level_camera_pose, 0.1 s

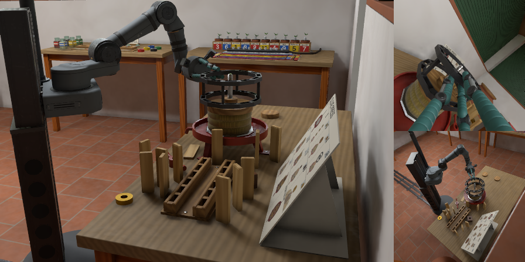R 68 293 1501, 44 -4 -90, -2 -100 3, 23. Base. Camera 556, -1 32 95, 100 2 0
R517573625544496410498400503023 B500500500

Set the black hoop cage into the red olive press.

R517576625545492411497400507009
